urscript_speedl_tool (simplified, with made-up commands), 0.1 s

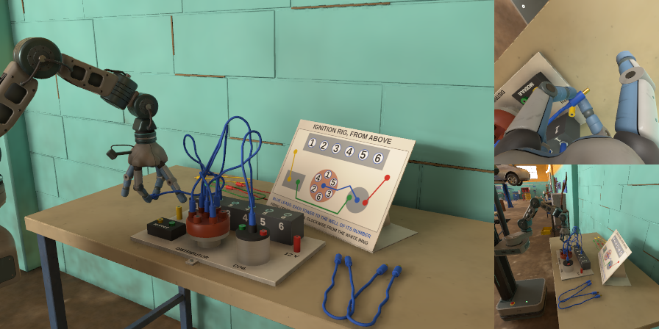R -285 453 1307, 2 100 -2, 45 1 89, 10, tips 0 -13 156, 98 0 155, 0 16 157, -109 0 150. Base. Camera 529, -1 27 96, 100 2 0

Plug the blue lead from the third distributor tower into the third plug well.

speedl(in_tool([-0.072, 0.109, 0.018, -0.02, -0.01, 0.73]), a=5)
rq_move(255)
set_thumb([0.000, 0.000, 0.000])
set_index([0.000, 0.000, 0.000])
set_middle([0.000, 0.000, 0.000])
set_ring([0.000, 0.000, 0.000])
set_base([0.000, 0.000, 0.00])
